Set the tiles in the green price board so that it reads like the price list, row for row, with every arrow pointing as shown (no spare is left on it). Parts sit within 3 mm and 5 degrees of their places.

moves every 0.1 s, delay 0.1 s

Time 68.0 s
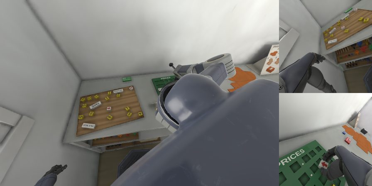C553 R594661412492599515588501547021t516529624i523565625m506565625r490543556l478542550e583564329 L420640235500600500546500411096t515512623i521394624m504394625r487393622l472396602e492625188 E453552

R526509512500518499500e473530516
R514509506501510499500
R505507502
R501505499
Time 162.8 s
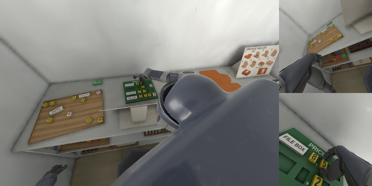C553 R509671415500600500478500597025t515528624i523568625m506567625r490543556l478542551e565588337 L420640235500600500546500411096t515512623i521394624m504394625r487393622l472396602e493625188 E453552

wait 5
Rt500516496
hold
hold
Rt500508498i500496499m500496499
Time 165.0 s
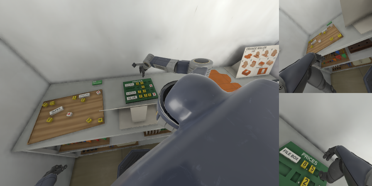C553 R509639415500600501477499597042t515518624i524576626m506576625r490540565l478540558e572570338 L420640235500600500546500411096t515512623i521394624m504394625r487393622l472396602e492625188 E453552

R484460479500481500500l501500501
R477477471499473500500
R474490467499470500500
R473497467500469500500e502507498
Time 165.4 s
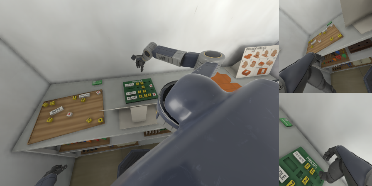C553 R502622407500600500453500588042t515518624i524576626m506576625r490540566l479539560e576562336 L420640235500600500546500411096t515512623i521394624m504394625r487393622l472396602e492625188 E453552

R474500467500469500500e501508499
R474499467500469500500 Le499501500
R473499466500469500500
R474499467500469500500
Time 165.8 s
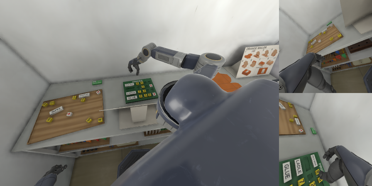C553 R490621393500600500418500558042t515518624i524576626m506576625r490540566l479539560e577565335 L421640235500600500546500411096t515512623i521394624m504394625r487393622l472396602e492625188 E453552

R474500467500469500500
R474499467500469500500
R474499467500469500500e480508512
R474499467500469500500e478505513
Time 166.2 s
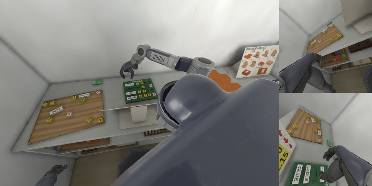C553 R479621379500600500401500515043t515518624i524576626m506576625r490540566l479539560e571571338 L420640235500600500546500411096t515512623i521394624m504394625r487393622l472396602e492625188 E453552

R473499467500469500500e474505514
R473499467500469500500e471505514
R474499467500469500500e468503514
R474500467500469500500e466502513
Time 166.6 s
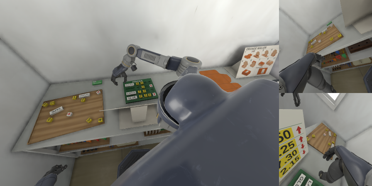C553 R467621365500600500405500468043t515518624i524576626m506576625r490540566l479539560e560573344 L421640235500600500546500411096t515512623i521394624m504394625r487393622l472396602e493625188 E453552

R474499467500470500500e462502512
R474499467500470500500e458500511
R474499467500469500500e455498509
R474499466500469500500e453499506
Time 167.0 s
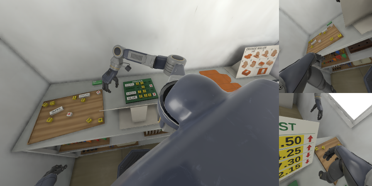C553 R456621351500600500430500429043t515518624i524576626m506576625r490540566l479539560e544574350 L421640235500600500546500411096t515512623i521394624m504394625r487393622l472396602e493625188 E453552

R474499467500470500500e451498503
R474500467500470500500e449496500
R474500467500470500500e447495496
R474500467500470500500e446497491
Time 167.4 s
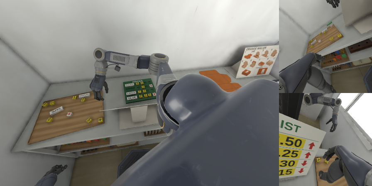C553 R444621337500600500470500405043t515518624i524576626m506576625r490540566l479539560e523572351 L421640235500600500546500411096t515512623i521394624m504394625r487393622l472396602e493625188 E453552

R474502467500469500500e445496486
R475508468500470500500e447499481
R479526473500476500500e456508479
R485545480500483500500e468515480
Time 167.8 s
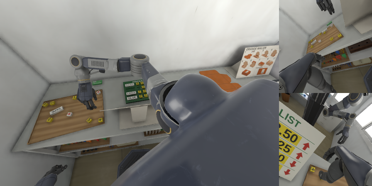C553 R433623323500600500516500401043t515518624i524576626m506576625r490540566l479539560e500572346 L421640235500600500546500411096t515512623i521394624m504394625r487393622l472396602e493625188 E453552

R494555490500491501500
R499558497500497501500
R501558500
R501555500e491522485
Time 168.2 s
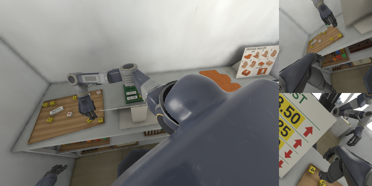C553 R429645318500600499532499405043t515518624i524576626m506576625r490540566l479539560e490581338 L421640235500600500546500411096t515512623i521394624m504394625r487393622l472396602e493625188 E453552

R501544499
R501532499
R501517500
R500507500
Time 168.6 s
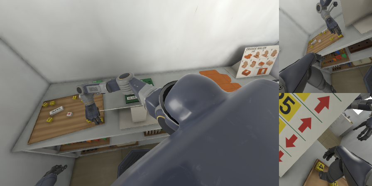C553 R429665318500600499532499405043t515518624i524576626m506576625r490540566l479539560e487589332 L421640235500600500546500411096t515512623i521394624m504394625r487393622l472396602e493625188 E453552

hold
hold
R501499499
hold
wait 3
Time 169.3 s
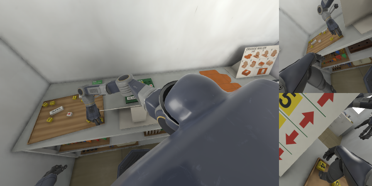C553 R429667318500600499531500405043t515518624i524576626m506576625r490540566l479539560e486590331 L421640235500600500546500411096t515512623i521394624m504394625r487393622l472396602e493625188 E453552

R502499500
hold
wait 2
R500506499501500500500t500508500i500491500m500492500
R500513498t500512500i500488500m500488500
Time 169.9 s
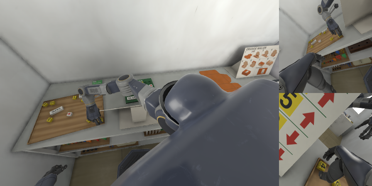C553 R429667319500600499531500405043t515518624i524576626m506576625r490540566l479539560e487590332 L421640235500600500546500411096t515512623i521394624m504394625r487393622l472396602e493625188 E453552

R500510498t500508500i500492500m500492500
R500503499t500509498i499495499m500496499r500500499l500500499
Rt502521493i499490496m500491496r500500497l500500497
Rt503532487i498483494m499485493
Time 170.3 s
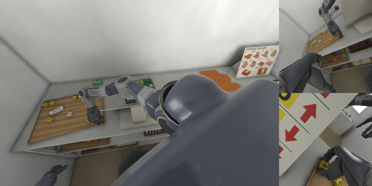C553 R429671318500600500531500405024t515528624i524566626m506566625r490540566l479539560e485592330 L421640235500600500546500411096t515512623i521394624m504394625r487393622l472396602e493625188 E453552

R501497500t504533486i498482494m499484493r500500497
R501493500t504533486i497482494m499483493r500500497l501501498
R501487500t504532486m499484493l501501498
R501480499t503529488i498484494m499485494r500500497l501501498
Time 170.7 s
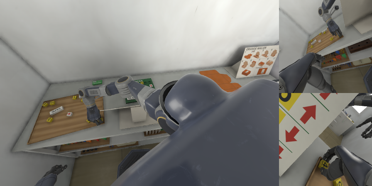C553 R429670318500600500531500405020t515530623i524565625m506565624r490540562l479540556e486591330 L421640235500600500546500411096t515512623i521394624m504394625r487393622l472396602e493625188 E453552

R501469499t503526490i499485495m499487495r500500497l500500498e505485512
R501459499t503524492i499486496m500489496l500500498e506480514
R501449500t502522492i498488496r500501497l500500498e507477515
R501443500t502520493m500490496l500501498e507476514
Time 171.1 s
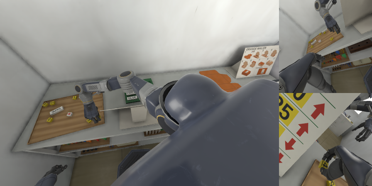C553 R429657318500600501532501405020t515530624i524565625m506565625r490540559l479540554e489586335 L421640235500600500546500411096t515512623i521394624m504394625r487393622l472396602e493625188 E453552

R502441501500501500500t502519494i499489497m500491497e506474513
R505442503500503499500t502518494i499490497r500501499l500501499e509475512
R514449514500509499500l500501499e521480516
R524460526499516500500t502518495r500501499e536487520
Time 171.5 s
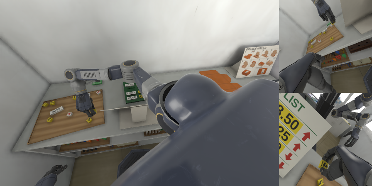C553 R429632319500600501530501404021t515530624i524565625m507566625r490541557l478541552e493574342 L421640235500600500546500411096t515512623i521394624m504394625r487393622l472396602e493625188 E453552

R533477537499521500500e550495520
R538491542500525500500e556501517
R540499544500527500500t502519494r499502499e559504512
R540500544500527500500e556502507
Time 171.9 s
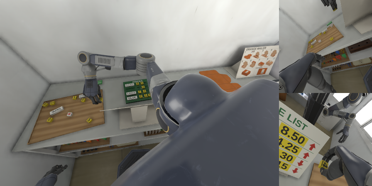C553 R442621334500600500500500400021t515529624i523565625m507565625r490542556l478542551e513571350 L421640235500600500546500411096t515512623i521394624m504394625r487393622l472396602e493625188 E453552

R539500543500526500500e553501502
R539500543500526500500t501518494i499491497m499492497e549502498
R539499543500526499500e544502495
R539499543500526499500e539502493
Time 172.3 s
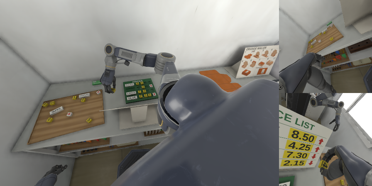C553 R459621353500600500460500408021t515529624i523565625m506565625r490543555l478542551e537572351 L421640235500600500546500411096t515512623i521394624m504394625r487393622l472396602e493625188 E453552

R539499543500526500500e537500491
R539500543501527500500t502520493i499489497m500491496e533499491
R539500543501527500500e528500491
R539499543500526500500e523500491
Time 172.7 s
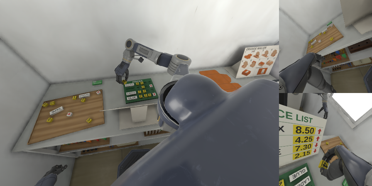C553 R476621373500600500427500431021t515529624i524565625m506565625r490543555l478542551e553573347 L421640235500600500546500411096t515512623i521394624m504394625r487393622l472396602e493625188 E453552

R539501543500526500500e519499492
R537506541501525499500e515501493
R531521534501521499500e509508494
R523538526501516500500e502517495
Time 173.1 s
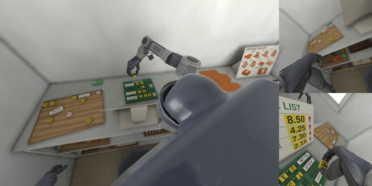C553 R493623392500600500406500465021t515530624i524565625m506566625r490543555l478542551e562573344 L421640235500600500546500411096t515512623i521394624m504394625r487393622l472396602e493625188 E453552

R513550514501509500500e496523496
R504556504e490526497
R500558499e486527498
R499555498500500500500e483525498
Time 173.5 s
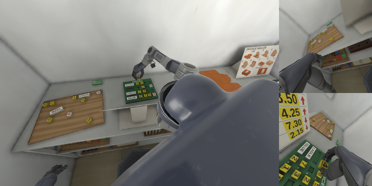C553 R500643400500600500402500480021t515530624i524565625m506566625r490543555l478542551e560582342 L420640235500600500546500411096t515512623i521394624m504394625r487393622l472396602e492625188 E453552

R500545498e483520499
R500534498501500500500e486515499
R500522499
R500513498
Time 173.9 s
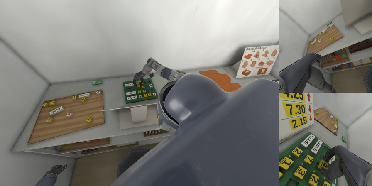C553 R500664399500600499402500480021t515530624i524565625m506566625r490543555l478542551e553591341 L421640235500600500546500411096t515512623i521394624m504394625r487393622l472396602e493625188 E453552

R500506499
R500503499
hold
hold
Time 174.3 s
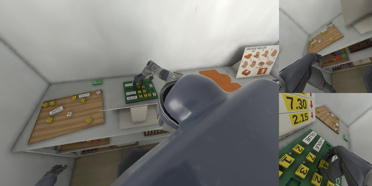C553 R500668400500600500402500480021t515530624i524565625m506566625r490543555l478542551e551593341 L421640235500600500546500411096t515512623i521394624m504394625r487393622l472396602e493625188 E453552

hold
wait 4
R499498498
hold
hold
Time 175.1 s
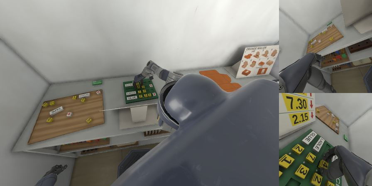C553 R500668399500600500402500480021t515530624i524565625m506566625r490543555l478542551e551593341 L421640235500600500546500411096t515512623i521394624m504394625r487393622l472396602e493625188 E453552

hold
R500501498500502500500
R500503497500503500500
R500504497
R500505498
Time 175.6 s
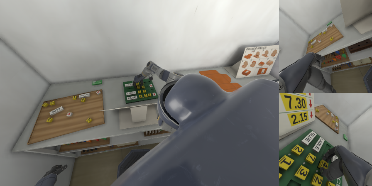C553 R500669399500600500402500482021t515530624i524565625m506566625r490543555l478542551e552593340 L421640235500600500546500411096t515512623i521394624m504394625r487393622l472396602e493625188 E453552

R500504499
R500503499t503521493
hold
hold
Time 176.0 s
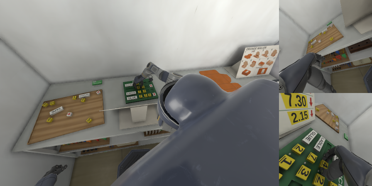C553 R500671399500600500402500482021t515529624i524565625m506565625r490543555l478542551e551594340 L421640235500600500546500411096t515512623i521394624m504394625r487393622l472396602e493625188 E453552

hold
Rt501511497i499494498m500495498
Rt499500500i500499500m500499500
Rt500498500i500502500m500501500
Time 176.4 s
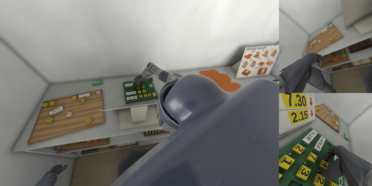C553 R500671399500600500402500482021t515529624i524565625m507566625r490543555l478542551e551594340 L421640235500600500546500411096t515512623i521394624m504394625r487393622l472396602e493625188 E453552

R500498499t500498500i500503500m500503500
R500497499t500498500i500503500m500503500
R500495499
R501491498
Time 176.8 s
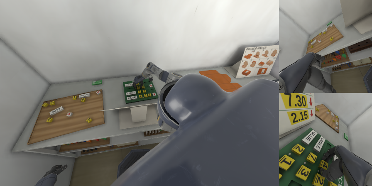C553 R500671399500600500402500482027t515526624i524568625m507569625r490543555l478542551e551594340 L421640235500600500546500411096t515512623i521394624m504394625r487393622l472396602e493625188 E453552

R501488498t500499500i500501500r500499502l500500502
Rt500498500r500498506l501498505
R500496499m500501500r500498504l501497506
Rr500498507l500499503
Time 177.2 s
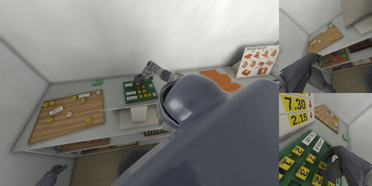C553 R500667399500600500402500482030t515525624i524569625m507569625r490542559l478541554e553593340 L421640235500600500546500411096t515512623i521394624m504394625r487393622l472396602e492625188 E453552

Rl500500502
R500498498r500499505l500500502
R500490498r500500502
R500482499
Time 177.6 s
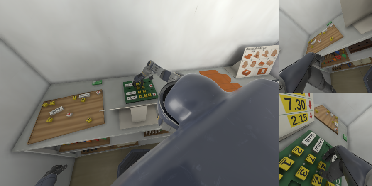C553 R500667399500600500402500482031t515524624i524569625m507570625r490540565l478540558e554593340 L421640235500600500546500411096t515512623i521394624m504394625r487393622l472396602e493625188 E453552

R500477499l501500501e509488502
R500477499
R500485499
R500494499l500499501
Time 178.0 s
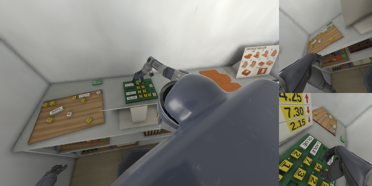C553 R500658399500600500402500482031t515524624i524569625m507570625r490540566l479540559e557589340 L420640235500600500546500411096t515512623i521394624m504394625r487393622l472396602e493625188 E453552

hold
hold
hold
R500499498 B504505500
B511514500
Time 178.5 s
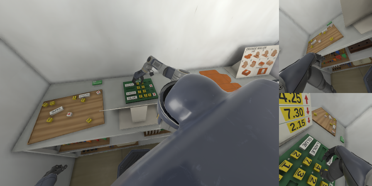C553 R500657399500600500402500482031t515524624i524569625m507570625r490540566l478539560e558589340 L420640235500600500546500411096t515512623i521394624m504394625r487393622l472396602e493625188 E453552

B519525499
B526534499
B532542499
B536547500
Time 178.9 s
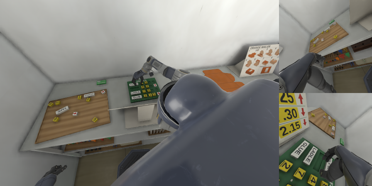C553 R499657398500600500402500482031t515524624i524569625m507570625r490540566l478539560e559589341 L420640235500600500546500411096t515512623i521394624m504394625r487393622l472396602e494625188 E453552

B538549499
B538549499
B537548499
B534544500
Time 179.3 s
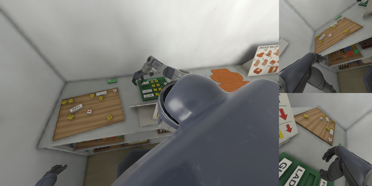C553 R500657399500600500402500482031t515524624i524569625m507570625r490540566l478539560e561589341 L421640235500600500546500411096t515512623i521394624m504394625r487393622l472396602e496625188 E453552

B530539499
B524531499
B518523500
B510512500
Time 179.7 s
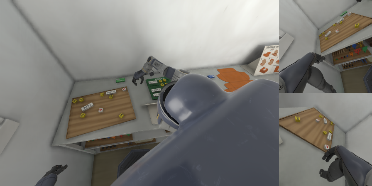C553 R501657399501600500402501482031t515524624i524569625m507570625r490540566l478539560e561589341 L421640235500600500546500411096t515512623i521394624m504394625r487393622l472396602e496625188 E453552

hold
hold
hold
hold
